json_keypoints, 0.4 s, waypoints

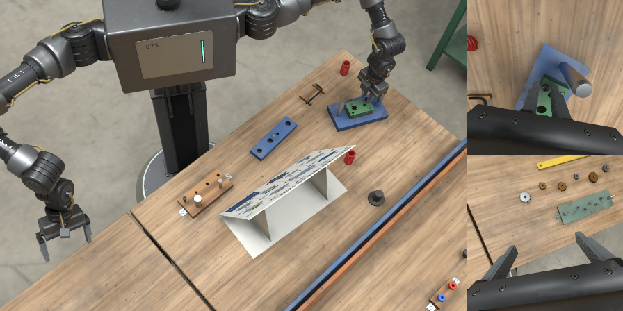R 560 -391 271, 40 -11 -91, 35 -90 26, 110. L 116 684 69, 0 0 -100, 94 33 0, 22. Base. Camera 1122 -52 1679, -47 11 -88, 21 98 1
{"right": {"points": [511.5, -378.2, 380.1, 537.0, -332.7, 254.0, 582.9, -449.4, 288.2]}, "left": {"points": [116.3, 684.5, 189.4, 135.9, 691.2, 69.4, 96.6, 677.3, 69.4]}, "base": [0.0, 0.0, 0.000]}

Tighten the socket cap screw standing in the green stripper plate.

{"right": {"points": [511.6, -378.1, 380.4, 537.0, -332.5, 254.3, 583.0, -449.3, 288.4]}, "left": {"points": [116.4, 684.1, 189.3, 123.7, 703.7, 69.3, 109.6, 664.5, 69.3]}, "base": [-0.1, 0.0, 0.000]}
